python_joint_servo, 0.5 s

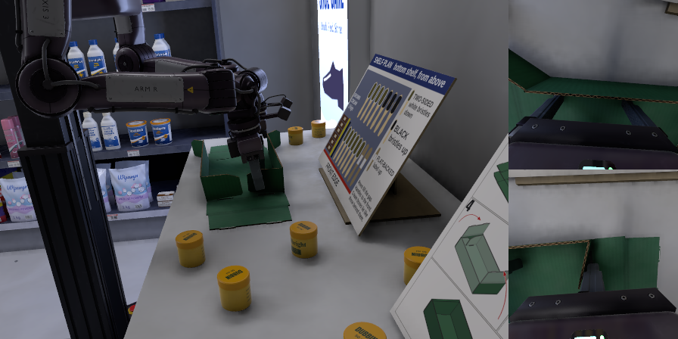R joints -10 18 -19 100 -40 -73 59, 370 -150 32, 14 1 -99, 5 -100 0, 0. L joints -5 2 -28 89 4 -83 26, 379 65 15, 1 0 -100, 4 -100 0, 110. Torso joints 865. Base. Camera 353 -1036 389, 1 94 -34, 100 -4 -8
right.servo_j([-0.172, 0.309, -0.324, 1.747, -0.691, -1.279, 1.029])
right.gripper.move(0.000)
left.servo_j([-0.084, 0.038, -0.487, 1.545, 0.074, -1.447, 0.457])
left.gripper.move(0.110)
torso.move(0.865)
base.move(0.000, 0.000, 0.000)

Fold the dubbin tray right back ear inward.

right.servo_j([-0.073, 0.261, -0.450, 1.668, -0.603, -1.314, 1.037])
left.servo_j([-0.084, 0.037, -0.489, 1.515, 0.073, -1.422, 0.456])
